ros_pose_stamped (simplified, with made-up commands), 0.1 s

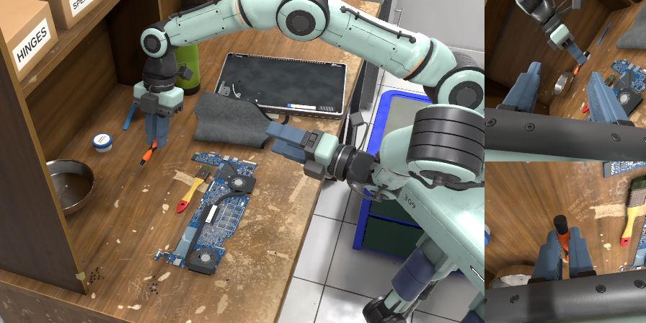R 470 -489 72, 22 19 -96, -64 77 1, 14. L 285 -289 160, 57 -82 0, -31 -21 -93, 60. Camera 716 441 925, -31 -64 -70, -90 44 -1
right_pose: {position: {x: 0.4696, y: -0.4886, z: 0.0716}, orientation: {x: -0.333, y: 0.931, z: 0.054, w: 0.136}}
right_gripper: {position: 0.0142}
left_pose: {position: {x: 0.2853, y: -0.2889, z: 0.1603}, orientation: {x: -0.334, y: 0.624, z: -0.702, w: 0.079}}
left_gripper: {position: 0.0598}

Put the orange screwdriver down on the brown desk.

right_pose: {position: {x: 0.4834, y: -0.4963, z: 0.0333}, orientation: {x: -0.338, y: 0.925, z: 0.061, w: 0.163}}
right_gripper: {position: 0.0000}
left_pose: {position: {x: 0.2852, y: -0.2890, z: 0.1603}, orientation: {x: -0.334, y: 0.624, z: -0.702, w: 0.079}}
